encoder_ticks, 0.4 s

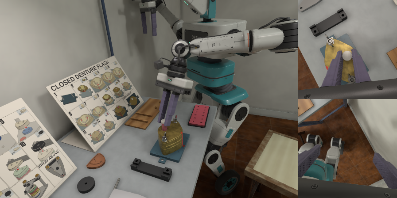R joints 158 48 -114 106 -40 107 -124, 310 -230 336, 0 0 -100, 0 -100 0, 128. L joints 122 60 -120 106 83 -72 64, 537 349 109, 39 13 -91, 31 -95 0, 21. Torso joints 317. Base. Camera 786 852 497, -32 -83 -46, -91 41 -9
3843,2591,754,3253,1588,3261,638,128,3431,2728,683,3257,2988,1224,2775,21,317,0,0,2048

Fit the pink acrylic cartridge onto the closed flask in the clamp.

3843,2591,754,3253,1588,3261,638,128,3424,2729,682,3259,2981,1230,2779,0,317,0,0,2048
